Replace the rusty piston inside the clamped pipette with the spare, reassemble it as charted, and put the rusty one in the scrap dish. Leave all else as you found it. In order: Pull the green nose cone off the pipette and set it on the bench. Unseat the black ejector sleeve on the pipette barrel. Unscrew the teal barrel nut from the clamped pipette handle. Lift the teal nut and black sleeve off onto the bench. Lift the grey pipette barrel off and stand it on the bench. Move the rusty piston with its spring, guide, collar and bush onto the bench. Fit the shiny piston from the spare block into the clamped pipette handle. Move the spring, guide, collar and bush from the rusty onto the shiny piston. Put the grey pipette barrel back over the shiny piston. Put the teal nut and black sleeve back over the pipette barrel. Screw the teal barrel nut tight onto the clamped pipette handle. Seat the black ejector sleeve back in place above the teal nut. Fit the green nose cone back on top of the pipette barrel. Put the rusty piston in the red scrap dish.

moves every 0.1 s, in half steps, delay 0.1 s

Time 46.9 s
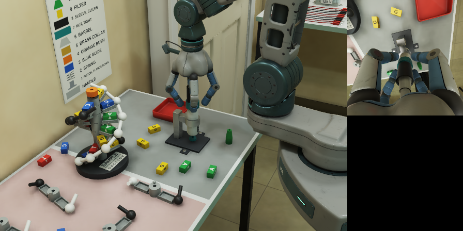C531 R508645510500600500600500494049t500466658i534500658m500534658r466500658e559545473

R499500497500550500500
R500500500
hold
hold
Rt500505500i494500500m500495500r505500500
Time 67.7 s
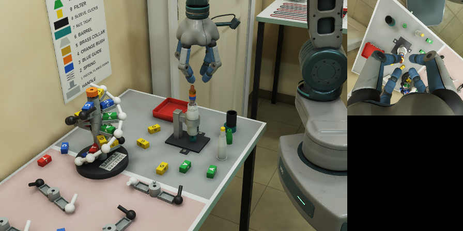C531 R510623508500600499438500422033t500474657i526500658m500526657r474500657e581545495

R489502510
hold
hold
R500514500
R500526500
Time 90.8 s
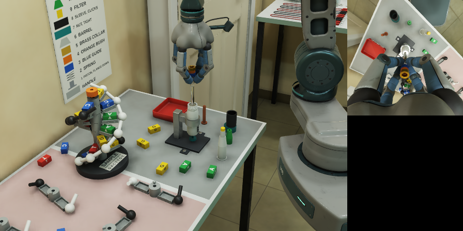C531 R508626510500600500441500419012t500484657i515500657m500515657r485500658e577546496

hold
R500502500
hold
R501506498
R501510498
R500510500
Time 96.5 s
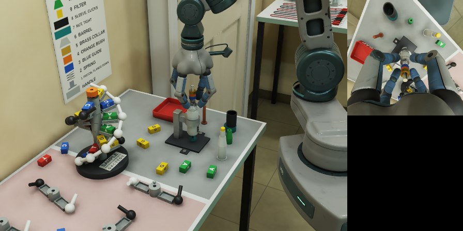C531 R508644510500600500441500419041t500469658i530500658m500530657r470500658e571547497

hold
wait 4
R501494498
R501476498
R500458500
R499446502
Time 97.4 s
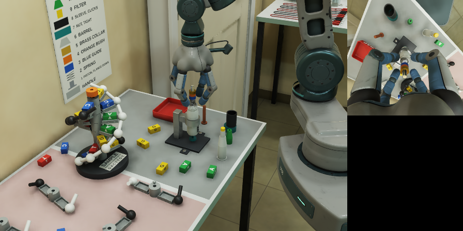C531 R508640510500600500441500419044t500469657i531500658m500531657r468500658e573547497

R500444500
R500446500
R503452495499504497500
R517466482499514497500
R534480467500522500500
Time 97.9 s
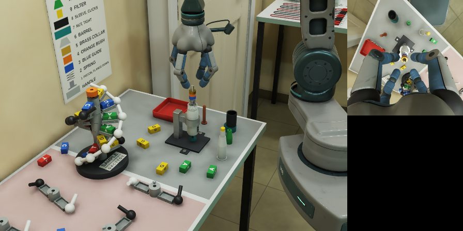C531 R508626509500600500439500421044t500469657i531500658m500531657r468500658e577546495

R553494449500530500500
R564508439500538500500
R561530440500540500500
R554550447498540499500
R540568461498540499500
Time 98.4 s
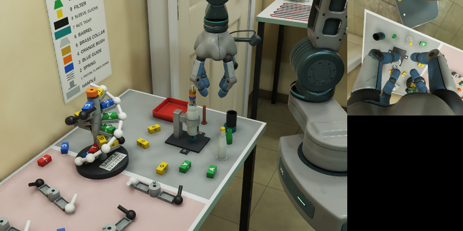C531 R523629496499600501417500444044t500469657i531500658m500531657r468500658e592545494

R525574476498536499500
R513562487498528499500
R506542494497518501500
R501520498
R499506502500502500500
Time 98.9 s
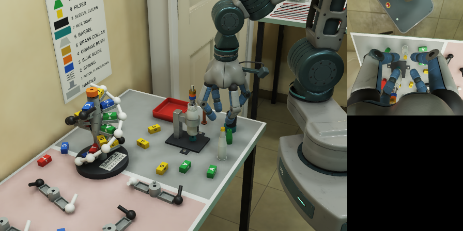C531 R528644491500600500406500467044t500469657i531500658m500531657r468500658e592546494

hold
R500500500
R500506500
R500524500
R499542502
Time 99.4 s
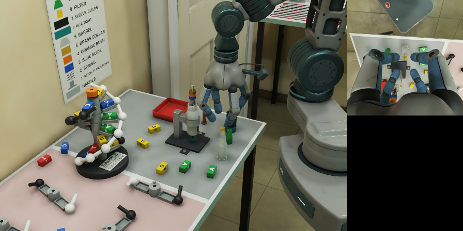C531 R528646491500600500406500467044t500469657i531500658m500531657r468500658e591545494

R499554502
R500560500e458502494
R498564499e452504500
R498562499
R504562501
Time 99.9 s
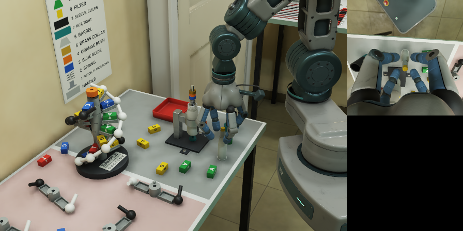C531 R527661491501600500406501467044t500469657i531500658m500531657r468500658e580546493

R498556499
R498546499
R502530501
hold
hold
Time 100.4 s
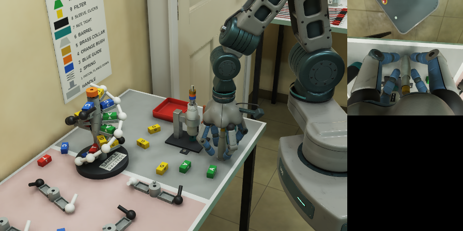C531 R527673491500600500406500467044t500469657i531500658m500531657r468500658e567548493

R501500498
hold
R500500500t500504500i495500500m500495500r506500500
hold
Rt500504500i495500500r506500500
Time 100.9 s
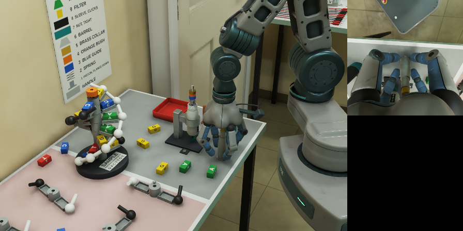C531 R528673491500600500406500467040t500471657i529500658m500529657r471500658e567548493

Rt500504500i495500500m500495500r506500500
Rt500504500i495500500m500495500r506500500
Rt500504500i495500500m500495500r506500500
Rt500504500i495500500m500495500r506500500
Rt500504500i495500500m500495500r506500500
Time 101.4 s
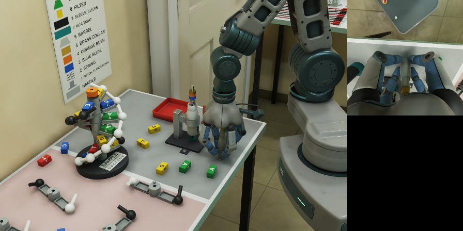C531 R527673491500600500406500467027t500477657i522500658m500522657r479500658e567548493

Rt500504500i499500499m500495500r501500499
Rt500500501i498500499m500499500r503500499
Rt500503498i491500496m500494497r509500496
Rt500507496i486500494m500488494r515500493
R500494500t500510495i482500492m500485492r518500491
R500474500500496500500t500509496i483500492
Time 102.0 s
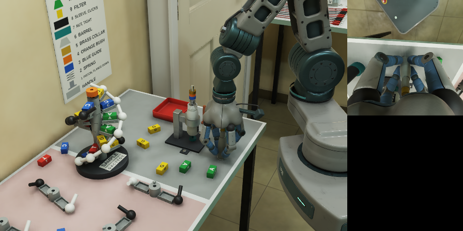C531 R528673491500600500406500467020t500480657i521500658m500519657r482500658e567548493

R500450500500492500500t500508496
R500424500500486500500i484500492
R498406499500480500500
R500398500500476500500
R500396500500476500500
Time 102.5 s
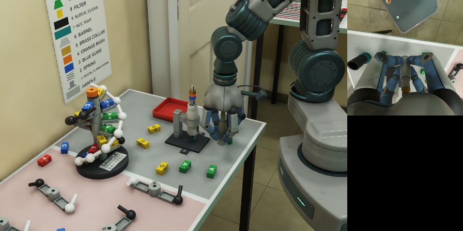C531 R527658491500600500409500458019t500480656i520500658m500519657r482500658e582545494

R500394500499476497500
R497396501499474497500
R490400508501476498500
R481408518500476500500
R464430534500478500500
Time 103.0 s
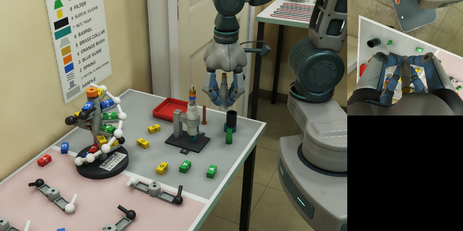C531 R527630492500600500421500439019t500480656i520500658m500519657r482500658e597547494

R449454548501480498500
R436478561501478498500e431492507
R431496565500478500500
R444510556500482500500
R455516540502486501500
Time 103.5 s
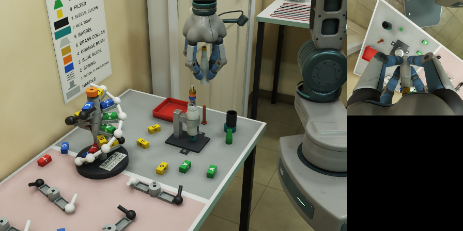C531 R514619505500600500435500424019t500480656i520500658m500519657r482500658e584546495

R477522521502492501500
R495522508502496501500
R499514502
R498506499
hold
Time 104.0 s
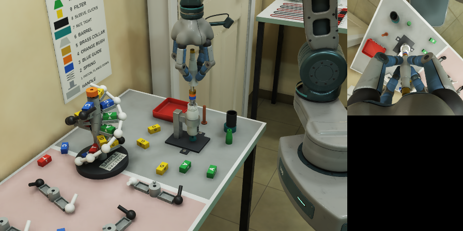C531 R508624510501600500441500420019t500480656i520500658m500519657r482500658e577546496

hold
hold
R498502499
R498504499
R498508499
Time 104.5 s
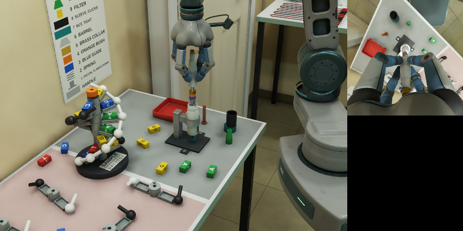C531 R508624510500600500440500420019t500480656i520500658m500519657r482500658e577546496

R500510500
R500512500
R500512500
R500510500
R500510500
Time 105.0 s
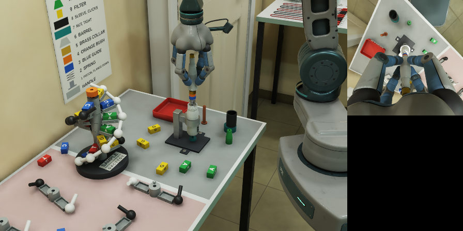C531 R507627510501600500440500420019t500480656i520500658m500519657r482500658e576547496

R500512500
R500512500
R500510500
R500510500
R500512500
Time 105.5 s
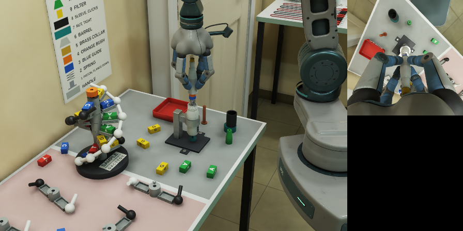C531 R507630510500600500441500420019t500480656i520500658m500519657r482500658e576547496

R500512500
R500512500
R500512500
R500512500
R500510500
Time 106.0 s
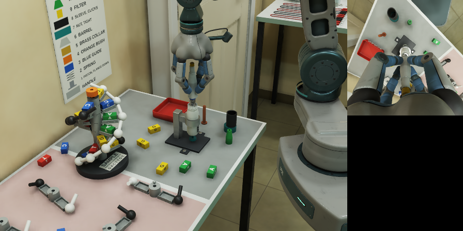C531 R507633510500600500441500420019t500480656i520500658m500519657r482500658e575547497

R500510500
R500510500
R500512500
R500512500
R500512500
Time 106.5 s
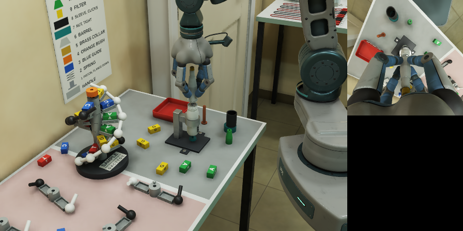C531 R507636510501600500441500420019t500480656i520500658m500519657r482500658e574547497

R500510500
R500510500
R500512500
R500512500
R500510500
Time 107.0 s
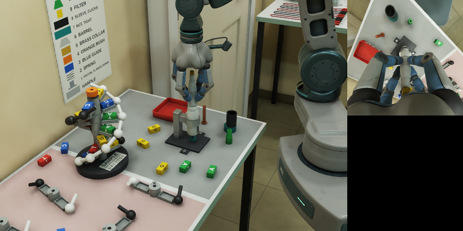C531 R507640510500600500441500420019t500480656i520500658m500519657r482500658e573547497

R500500500
hold
hold
hold
hold
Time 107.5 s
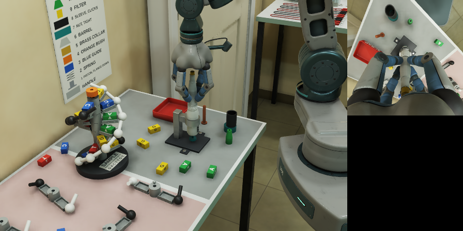C531 R507640510500600500440500420020t500480656i520500657m500519657r482500658e573547497

hold
Rt500506497i487500494m500488494r514500493
R500500500t500502499i495500498m500496498r505500498
R500498500t500499500i501500500m500501500r499500500
Rt500497500i503500500m500503500r497500500
Rt500495500i505500500m500505500r495500500
Rt500484500i516500499m500517500r481500499
hold
Rr487500499
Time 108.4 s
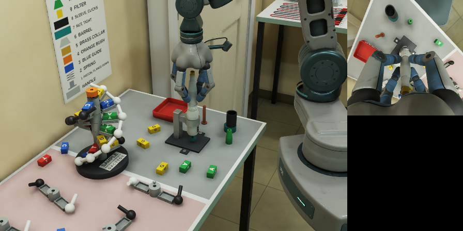C531 R507639510500600500440500420034t500473657i527500658m500526657r475500658e573547497

Rt500497501i504500500r495500500
Rr499500500
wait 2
R500498500
R500480500
R500458500
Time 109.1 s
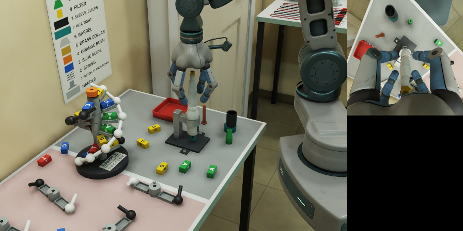C531 R507639510500600500440500420056t500463658i538500657m500538657r462500657e573547497

R501442498
R500434500
R500432500
R500432500
R502442504
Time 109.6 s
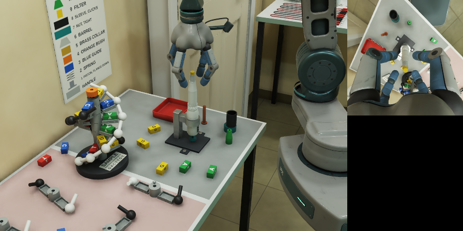C531 R507624510500600500440500420056t500463658i538500657m500538657r462500657e577546496

R507456512500504500500
R523472534500508500500
R543486559500512500500
R566506567500516500500
R582524561500520500500
